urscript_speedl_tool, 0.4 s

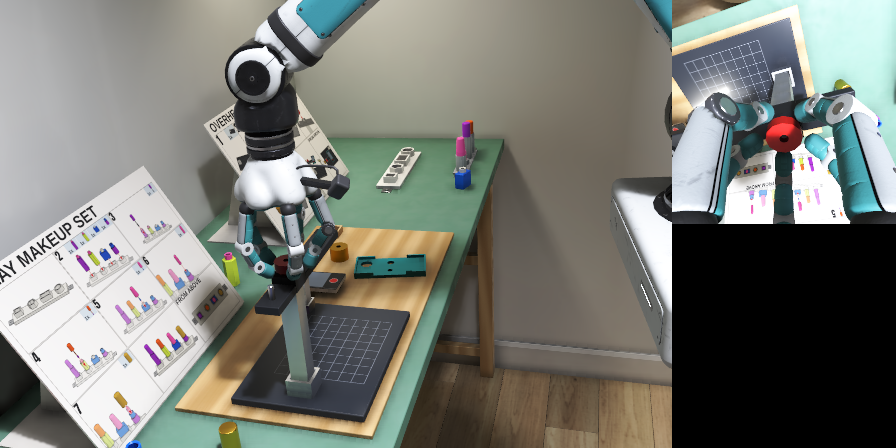R -109 438 859, 0 100 0, -100 -1 -3, 41, tips 0 -28 147, 27 -9 147, 17 23 146, -17 23 147, -27 -9 147. Base. Camera 670, -4 42 91, 100 10 0

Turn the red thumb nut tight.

speedl(in_tool([0.001, 0.000, 0.000, 0.01, 0.00, -0.77]), a=5)
rq_move(188)
set_thumb([0.000, 0.000, 0.000])
set_index([0.000, 0.000, 0.000])
set_middle([0.000, 0.000, 0.000])
set_ring([0.000, 0.000, 0.000])
set_little([0.000, 0.000, 0.000])
set_base([0.000, 0.000, 0.000])
